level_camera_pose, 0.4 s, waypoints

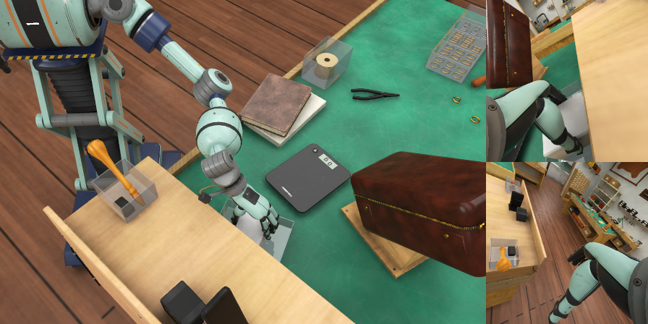R -508 590 631, 0 100 0, 6 0 -100, 96, tips 15 -12 123, 21 106 124, 4 106 125, -13 107 122. L 32 969 503, -3 100 -7, -92 0 39, 81, tips 15 2 125, 21 -96 127, 4 -92 126, -13 -92 122. Camera 1895, 1 80 60, 100 -1 0
R373647408500600500506500400096t500500500i500500500m500500500r500500500 L508742376497600493408500539081t500500500i500500500m500500500r500500500

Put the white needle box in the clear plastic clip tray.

L508737376497600493408500539085t500501501m500497500r500496500
